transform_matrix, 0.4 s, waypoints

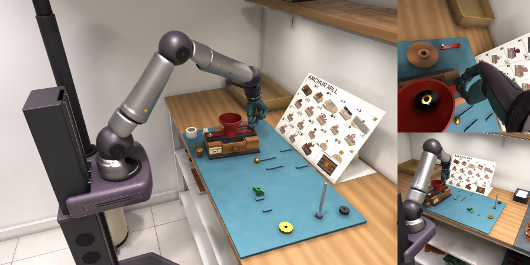R 608 155 113, -23 -18 -96, 76 59 -29, 12, tips 8 34 122, 24 60 124, 6 63 125, -10 43 56, -22 41 51. Base. Camera 113 -862 748, 22 83 -51, 96 -28 -5
matrix: -0.612 0.756 -0.233 0.608 0.791 0.585 -0.180 0.155 0.000 -0.294 -0.956 0.113; gripper: 0.012; thumb: 0.008 0.034 0.122; index: 0.024 0.060 0.124; middle: 0.006 0.063 0.125; ring: -0.010 0.043 0.056; little: -0.022 0.041 0.051
base: 0.000 0.000 0.000

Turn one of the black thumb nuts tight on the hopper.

matrix: -0.272 0.920 -0.283 0.608 0.962 0.260 -0.079 0.154 0.001 -0.294 -0.956 0.110; gripper: 0.000; thumb: 0.020 0.060 0.112; index: 0.022 0.048 0.120; middle: 0.006 0.049 0.119; ring: -0.010 0.042 0.056; little: -0.021 0.041 0.051
base: 0.000 0.000 0.001
